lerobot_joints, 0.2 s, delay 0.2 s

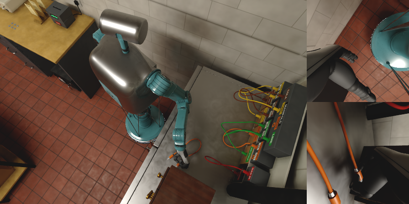R joints 31 11 129 128 -15 -64 -73, -173 -577 1084, -61 0 -79, 0 -100 0, 3, tips 18 34 106, 18 59 108, 7 44 66. L joints 5 7 -33 26 17 -40 26, 93 230 657, -75 -4 -66, -65 -16 75, 96, tips 15 12 123, 21 -106 124, 4 -106 125. Torso joints 524. Base. Camera -298 -560 2282, 25 30 -92, 70 -71 -5
{"right_j1.pos": 30.9, "right_j2.pos": 11.5, "right_j3.pos": 129.2, "right_j4.pos": 128.0, "right_j5.pos": -15.3, "right_j6.pos": -64.1, "right_j7.pos": -72.6, "right_grip.pos": 3, "right_thumb_x.pos": 17.8, "right_thumb_y.pos": 33.6, "right_thumb_z.pos": 105.9, "right_index_x.pos": 18.2, "right_index_y.pos": 59.1, "right_index_z.pos": 107.8, "right_middle_x.pos": 6.6, "right_middle_y.pos": 43.8, "right_middle_z.pos": 66.0, "left_j1.pos": 4.8, "left_j2.pos": 6.6, "left_j3.pos": -33.2, "left_j4.pos": 26.4, "left_j5.pos": 17.4, "left_j6.pos": -39.7, "left_j7.pos": 25.7, "left_grip.pos": 100, "left_thumb_x.pos": 15.2, "left_thumb_y.pos": 12.0, "left_thumb_z.pos": 123.1, "left_index_x.pos": 21.2, "left_index_y.pos": -105.7, "left_index_z.pos": 124.2, "left_middle_x.pos": 4.1, "left_middle_y.pos": -106.2, "left_middle_z.pos": 125.3, "t1.pos": 524.3, "forward.pos": 0.0, "left.pos": 0.0, "turn_left.pos": 0.0}

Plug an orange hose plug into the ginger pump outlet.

{"right_j1.pos": 31.0, "right_j2.pos": 13.2, "right_j3.pos": 127.6, "right_j4.pos": 130.4, "right_j5.pos": -17.3, "right_j6.pos": -67.6, "right_j7.pos": -72.7, "right_grip.pos": 0, "right_thumb_x.pos": 17.8, "right_thumb_y.pos": 37.9, "right_thumb_z.pos": 103.8, "right_index_x.pos": 19.1, "right_index_y.pos": 53.1, "right_index_z.pos": 104.7, "right_middle_x.pos": 6.6, "right_middle_y.pos": 44.3, "right_middle_z.pos": 63.1, "left_j1.pos": 4.8, "left_j2.pos": 6.6, "left_j3.pos": -33.2, "left_j4.pos": 26.3, "left_j5.pos": 17.4, "left_j6.pos": -39.7, "left_j7.pos": 25.7, "left_grip.pos": 100, "left_thumb_x.pos": 15.2, "left_thumb_y.pos": 12.0, "left_thumb_z.pos": 123.1, "left_index_x.pos": 21.2, "left_index_y.pos": -105.6, "left_index_z.pos": 124.2, "left_middle_x.pos": 4.1, "left_middle_y.pos": -106.2, "left_middle_z.pos": 125.3, "t1.pos": 524.3, "forward.pos": 0.0, "left.pos": -0.1, "turn_left.pos": 0.0}
